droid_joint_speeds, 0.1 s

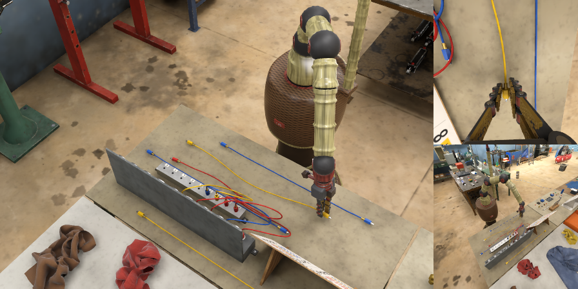R joints -43 32 33 83 9 29 -57, 473 440 52, 0 10 -99, -100 -4 -1, 16. Torso joints 277. Base. Camera 1509 977 1792, -44 -48 -76, -69 72 -6

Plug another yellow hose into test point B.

[0.15, -0.43, -0.02, 0.36, -0.15, 0.02, 1.18, 1.00, 0.000, 0.000, 0.000, 0.00]
